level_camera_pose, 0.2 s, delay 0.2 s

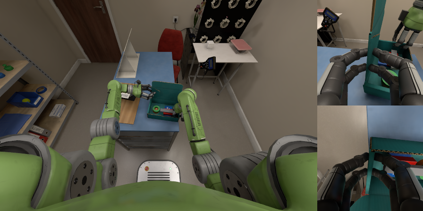R 146 671 363, 1 99 17, -100 1 2, 3, tips 19 -7 146, 18 12 145, -18 7 145, -18 -11 146. L -34 585 481, 93 34 10, 10 2 -99, 1, tips 18 10 142, 18 -7 141, -18 -12 142, -18 4 140. Base. Head 0 57. Camera 1573, 0 84 54, 100 0 0
R537668341501599517400501502003t500500500i500500500m500500500r500500500 L491646370593534510510502401001t500500500i500500500m500500500r500500500 B500500500 E500500

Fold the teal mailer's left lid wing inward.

R536667341500598517400500501000t499530480i500457469m500460468r500544468 L493647370593534510510501401000t500499500i500502500m500503500r500498500
